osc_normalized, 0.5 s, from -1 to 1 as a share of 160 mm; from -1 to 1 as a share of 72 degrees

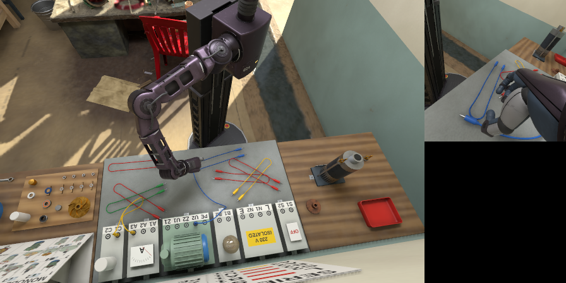R 191 -412 116, -30 15 -94, 45 89 0, 20, tips 14 17 91, 14 62 92, 5 36 62, -8 34 55, -18 33 50. Base. Camera 488 -614 1026, -31 34 -89, 69 72 3

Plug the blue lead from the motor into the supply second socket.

[0.029, 0.015, -0.469, 0.013, 0.025, -0.034, 0.50, 0.000, 0.000, 0.000, 0.000, 0.000, 0.000, 0.000, 0.000, 0.000, 0.000, 0.000, 0.000, 0.000, 0.000, 0.000, 0.000, 0.000, 0.000]
